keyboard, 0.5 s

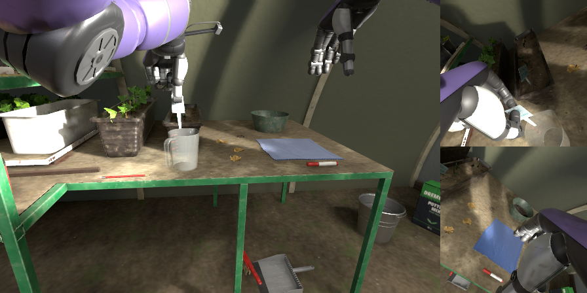R 364 -12 816, 0 100 0, -12 0 99, 168, tips 26 -18 216, 37 182 218, 7 183 219, -22 184 213, -49 181 180. L -166 120 884, 1 100 8, 41 7 -91, 0, tips 29 -70 196, 32 -91 197, 11 -79 110, -18 -74 98, -39 -73 89. Camera 377, 1 31 95, 100 -2 0

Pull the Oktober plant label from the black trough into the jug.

L> d9 f73 s13 e4
